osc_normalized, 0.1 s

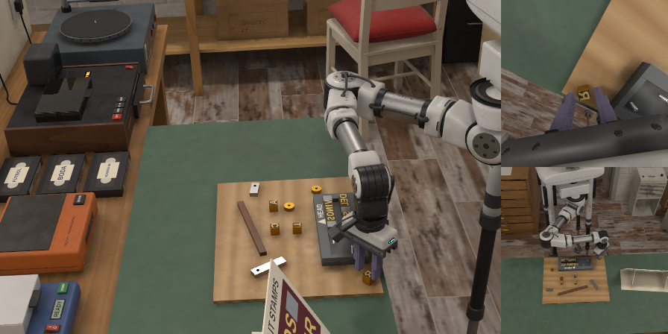R 565 89 47, 0 0 -100, 48 -88 0, 32. Base. Camera 1080 1266 1150, -19 -81 -55, -96 26 -5

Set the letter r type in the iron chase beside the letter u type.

[0.002, -0.001, -0.022, 0.000, 0.000, 0.000, 0.41, 0.000, 0.000, 0.000]
